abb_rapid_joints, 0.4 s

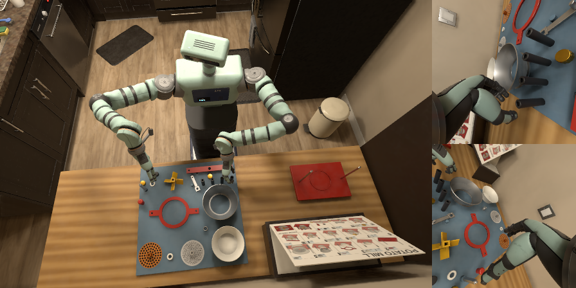R joints 89 88 -52 108 119 -92 45, 508 -291 285, 3 -14 -99, 91 42 -4, 81, tips 13 -10 103, 18 89 104, 3 90 105. L joints 100 44 -85 113 83 -106 98, 512 69 112, 16 42 -89, -93 37 0, 31, tips 13 -18 104, 18 -61 106, 4 -61 105. Torso joints 226. Base. Camera 847 -25 1207, -43 3 -90, 8 100 -1
T_ROB_R: MoveAbsJ [89.3,87.7,-52.0,108.3,118.6,-91.5,45.2], vmax, fine, tool0;
T_ROB_R: g_MoveTo 80.6;
T_ROB_R: Set_thumb [12.6,-10.3,103.3];
T_ROB_R: Set_index [17.8,89.0,104.3];
T_ROB_R: Set_middle [3.4,89.6,105.3];
T_ROB_L: MoveAbsJ [99.8,43.7,-85.1,113.3,83.3,-105.7,98.2], vmax, fine, tool0;
T_ROB_L: g_MoveTo 30.6;
T_ROB_L: Set_thumb [12.6,-17.7,104.5];
T_ROB_L: Set_index [17.8,-60.7,105.6];
T_ROB_L: Set_middle [3.5,-61.2,105.4];
Set_torso [225.5];
Set_base [0.0,0.0,0.0];

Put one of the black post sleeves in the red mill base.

T_ROB_L: MoveAbsJ [99.2,43.4,-85.5,113.6,82.6,-105.6,98.9], vmax, fine, tool0;
T_ROB_L: g_MoveTo 30.5;
T_ROB_L: Set_thumb [12.7,-17.7,105.0];
T_ROB_L: Set_index [17.7,-60.9,105.7];
T_ROB_L: Set_middle [3.6,-61.3,105.6];
